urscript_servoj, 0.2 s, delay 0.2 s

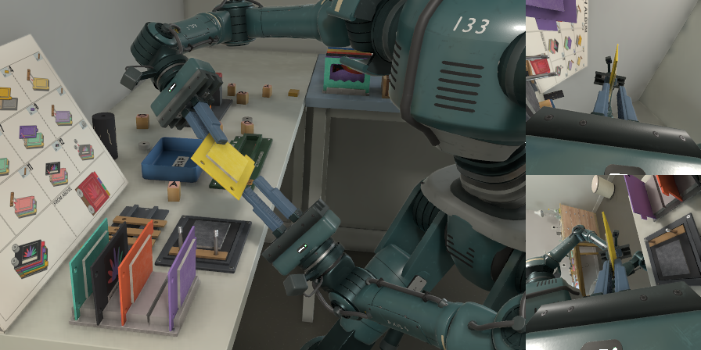R joints 68 68 -70 110 -45 65 -5, 391 -154 177, -13 84 -53, 51 -40 -76, 7. L joints 42 24 -100 98 67 64 44, 362 -75 121, 45 -64 62, -52 38 76, 15. Torso joints 343. Base. Camera 753 637 517, -45 -79 -42, -87 48 2
servoj([1.1925, 1.1822, -1.2170, 1.9213, -0.7827, 1.1362, -0.0922]) # right
rq_move(239) # right
servoj([0.7342, 0.4179, -1.7492, 1.7173, 1.1748, 1.1237, 0.7600]) # left
rq_move(219) # left
set_torso([0.343])
set_base([0.000, 0.000, 0.0000])

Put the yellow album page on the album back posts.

rq_move(238) # right
servoj([0.7653, 0.3663, -1.7096, 1.6889, 1.2132, 1.0697, 0.7628]) # left
set_base([0.000, 0.000, 0.0002])
